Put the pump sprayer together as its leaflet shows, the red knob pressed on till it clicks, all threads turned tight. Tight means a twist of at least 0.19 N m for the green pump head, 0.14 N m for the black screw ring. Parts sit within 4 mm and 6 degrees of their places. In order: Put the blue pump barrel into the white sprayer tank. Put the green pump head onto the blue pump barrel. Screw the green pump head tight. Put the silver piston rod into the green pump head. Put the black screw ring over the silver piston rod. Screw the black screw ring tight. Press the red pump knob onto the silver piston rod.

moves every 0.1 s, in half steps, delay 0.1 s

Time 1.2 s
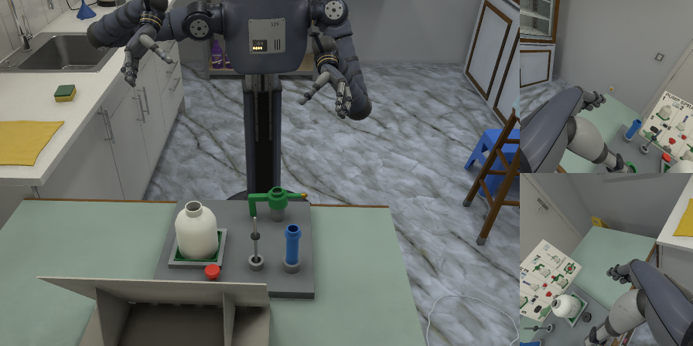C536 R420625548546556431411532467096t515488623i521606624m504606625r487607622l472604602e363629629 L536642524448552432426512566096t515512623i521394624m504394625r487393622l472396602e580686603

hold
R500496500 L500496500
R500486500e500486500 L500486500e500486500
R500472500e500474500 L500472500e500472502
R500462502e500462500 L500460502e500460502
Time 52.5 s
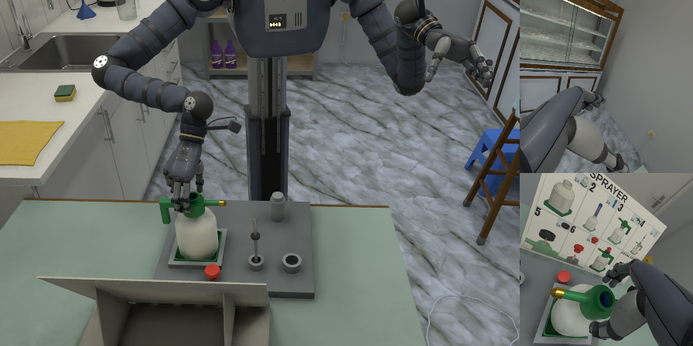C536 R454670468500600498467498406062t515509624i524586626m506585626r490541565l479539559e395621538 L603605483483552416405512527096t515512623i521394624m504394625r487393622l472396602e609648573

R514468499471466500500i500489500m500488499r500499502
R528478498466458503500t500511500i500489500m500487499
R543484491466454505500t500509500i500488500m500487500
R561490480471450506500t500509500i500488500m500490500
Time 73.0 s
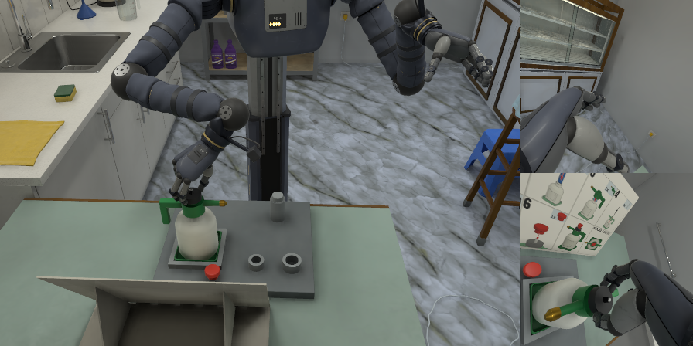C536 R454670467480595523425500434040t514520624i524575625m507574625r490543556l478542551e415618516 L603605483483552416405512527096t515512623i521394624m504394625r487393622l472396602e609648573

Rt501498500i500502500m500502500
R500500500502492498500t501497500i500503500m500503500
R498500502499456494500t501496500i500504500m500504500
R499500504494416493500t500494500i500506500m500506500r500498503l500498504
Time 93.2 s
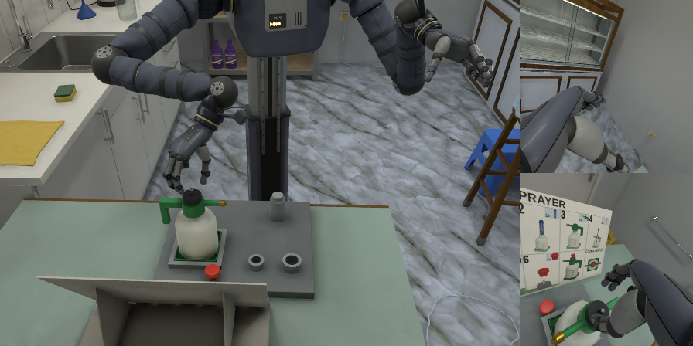C536 R457660461499597478419486443046t515517624i524579625m506579625r490540566l478539559e405612521 L603605483483552416405512527096t515512623i521394624m504394625r487393622l472396602e609648573

R531558436494506499500i500501500m500501500
R526576443511504502500
R523588454526504505500t500498501m500501500
R517594464535504509500e577524467
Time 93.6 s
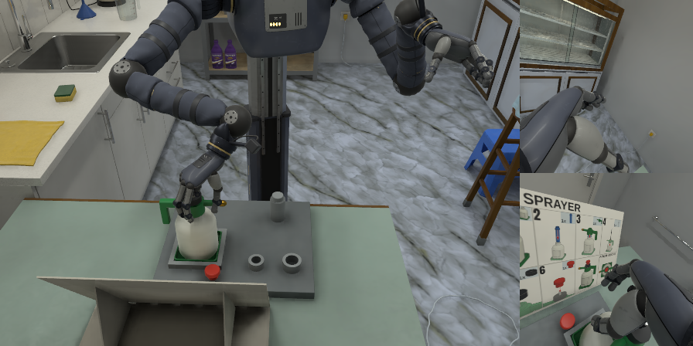C536 R462676449497599483417488445050t515514624i524579625m506579625r490541566l479539560e418619515 L603605483483552416405512527096t515512623i521394624m504394625r487393622l472396602e609648573

R514596470539504510500e587520467
R511594477539504510500
R509592484539504512500
R504580491533504511500
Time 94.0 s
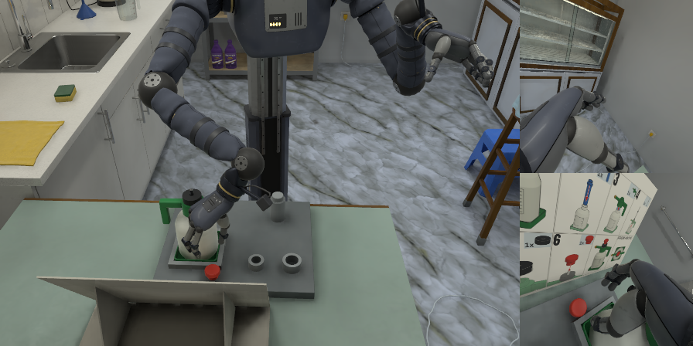C536 R465699444488598516416498446050t515514625i524580625m506580625r490541566l479539560e439624509 L603605483483552416405512527096t515512623i521394624m504394625r487393622l472396602e609648573

R502558498520502506500
R500534500509500502500
R498514502
hold
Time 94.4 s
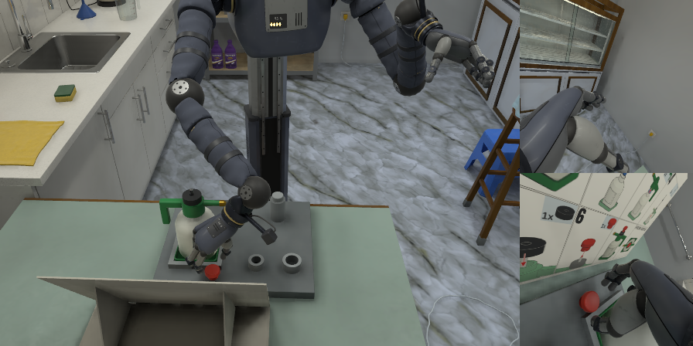C536 R464705445486596523415500447050t515514625i524580625m506580625r490541566l479539560e450627508 L603605483483552416405512527096t515512623i521394624m504394625r487393622l472396602e609648573

hold
hold
hold
hold
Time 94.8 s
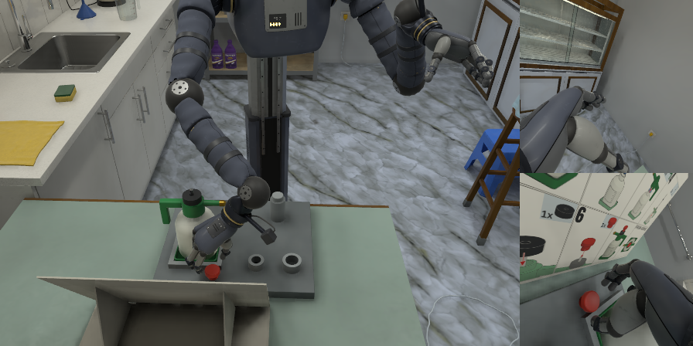C536 R465705445486596523415500447050t515514625i524580625m506580625r490541566l479539560e449627509 L603605483483552416405512527096t515512623i521394624m504394625r487393622l472396602e609648573

R502500498
hold
R502500500
hold
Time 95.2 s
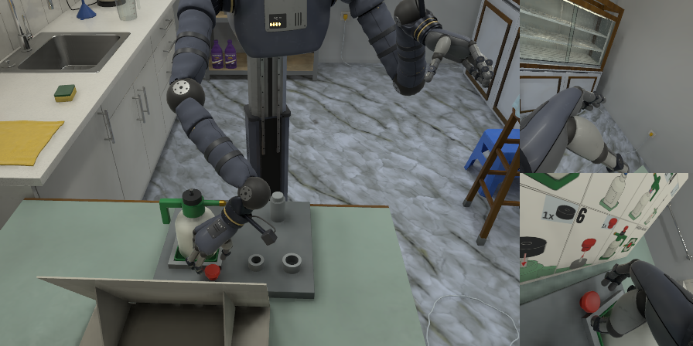C536 R465705444486596523415500447050t515514625i524580625m506580625r490541566l479539560e450627508 L603605483483552416405512527096t515512623i521394624m504394625r487393622l472396602e609648573

hold
R500516500
R500530500
R500534502
R500528500
